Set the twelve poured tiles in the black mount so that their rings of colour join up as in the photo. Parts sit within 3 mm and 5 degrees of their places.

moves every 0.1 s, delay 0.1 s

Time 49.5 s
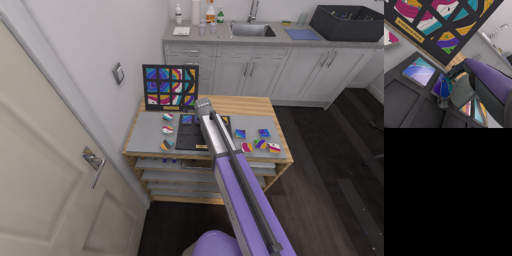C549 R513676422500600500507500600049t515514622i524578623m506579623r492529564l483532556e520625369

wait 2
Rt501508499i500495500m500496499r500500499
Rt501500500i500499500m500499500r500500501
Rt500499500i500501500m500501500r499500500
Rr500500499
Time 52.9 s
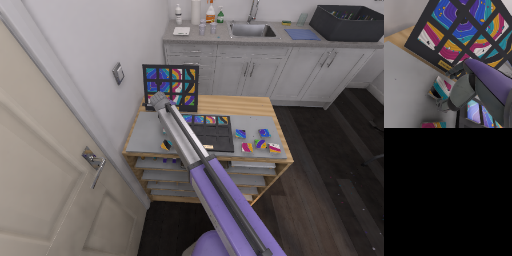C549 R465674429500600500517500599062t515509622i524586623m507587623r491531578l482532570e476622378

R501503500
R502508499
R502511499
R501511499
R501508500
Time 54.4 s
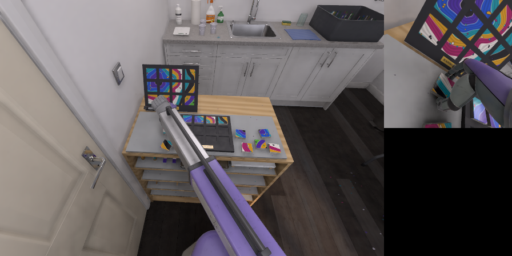C549 R465679429500600500517500599055t515512622i524581623m507583623r491531578l482532570e476627378

Rt500498500i500499500m500495500
Rt500499500m500499500
Rt500507499i500498500m500498499r500500498l501500500
Rt501514498i499494500m500496499r500499496l501499496
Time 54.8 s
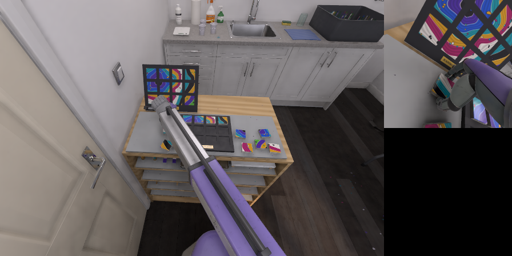C549 R465679429500600500517500599053t515511622i524580623m507579623r491531578l482532570e476627378

Rt501516498i499492500m500493499l502499496
R500498499i499491499r500499496l502499496
R500492499t500514498i499490499m499491498r500499496l502500496
R500486499r500499496l501499496
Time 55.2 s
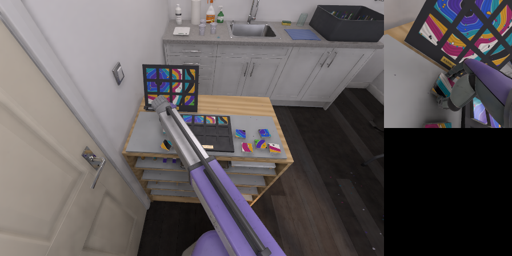C549 R465679429500600500517500599050t515514622i524579623m507579623r492530574l483531565e476627378

R501480499t501515497r500499496l501499496
R502478499t501516497r500499496l500499496
R506482496500496500500
R513487491500490500500r500499496l500500498
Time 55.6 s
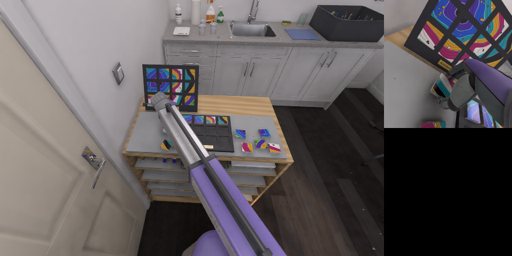C549 R465673428500600500517500599050t515514622i523579623m506579623r492529571l484530561e476622378

R527493481500480500500r500499496l500501498
R540497472500471500500
R549499467500464500500r500500496l500501499
R552499465500462500500
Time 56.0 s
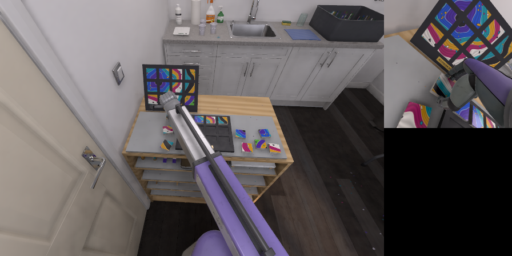C549 R474670422500600500494500600050t515514622i523579623m506579623r492528567l483531557e490619371

R551499465500462500500
R552499465500461501500
R552500465499461501500
R552500465499461500500
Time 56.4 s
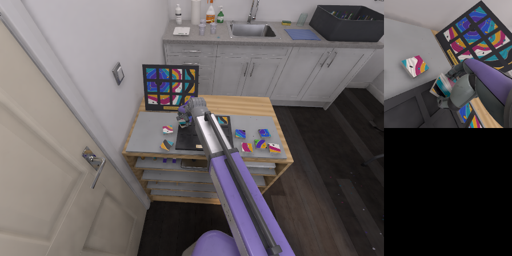C549 R493670409500600501446499584050t515514622i523579623m506579623r492528565l483531557e518619363

R551499465499461500500
R550499466499462500500
R547500469499464500500
R542501471499468500500
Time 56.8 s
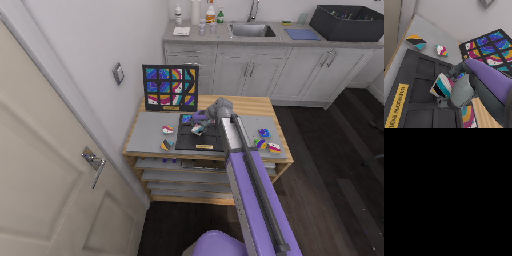C549 R512670396500600501411499546050t515514622i523579623m506579623r492528565l483531557e541619360

R534502477499474500500
R525503482498481500500
R516504490498488499500t500515497r500501498
R509504494499494499500
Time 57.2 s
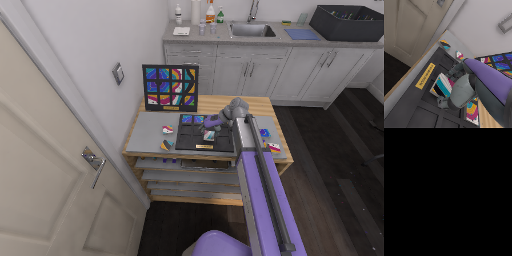C549 R525671387499600501401499512050t515514622i523579623m506579623r492528565l483531557e553620361

R503503498
R501502498499499500500
hold
hold
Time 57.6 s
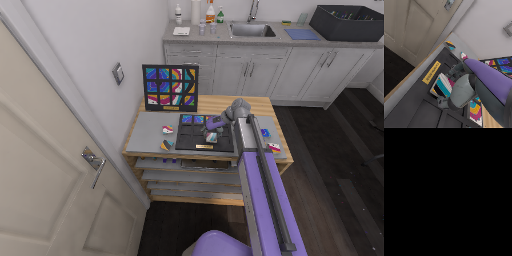C549 R528672385500600501400500507050t515514622i523579623m506579623r492529564l483531557e555621362

R501499499
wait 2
R501503500
R500506501
R500509501
